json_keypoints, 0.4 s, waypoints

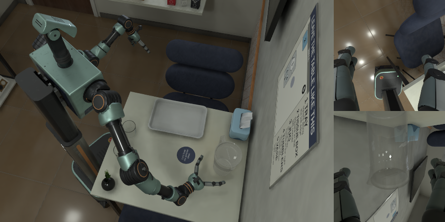R 306 -696 126, 99 -12 -9, 12 99 0, 126, tips 0 -86 139, 12 84 141, -12 85 140. L 609 189 147, 24 -21 -95, 1 -98 22, 126, tips 0 75 145, 12 -74 147, -12 -74 147. Base. Camera -204 -904 1580, 35 37 -86, 71 -70 -1
{"right": {"points": [187.8, -681.2, 137.1, 297.6, -768.2, 126.2, 315.2, -623.1, 126.0], "thumb": [0.0, -85.7, 139.1], "index": [11.5, 84.3, 140.5], "middle": [-11.5, 84.6, 140.3]}, "left": {"points": [579.5, 214.8, 260.8, 609.1, 118.1, 163.2, 608.1, 260.7, 131.1], "thumb": [0.0, 75.1, 145.5], "index": [11.5, -74.1, 146.5], "middle": [-11.5, -74.1, 146.5]}, "base": [0.0, 0.0, 0.000]}

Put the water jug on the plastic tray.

{"right": {"points": [235.2, -691.6, 132.5, 345.9, -777.6, 123.2, 362.3, -632.4, 122.5], "thumb": [0.0, -85.6, 139.2], "index": [11.5, 84.6, 140.3], "middle": [-11.5, 84.9, 140.5]}, "left": {"points": [579.5, 214.9, 260.8, 609.2, 118.2, 163.3, 608.2, 260.7, 131.1], "thumb": [0.0, 75.2, 145.4]}}
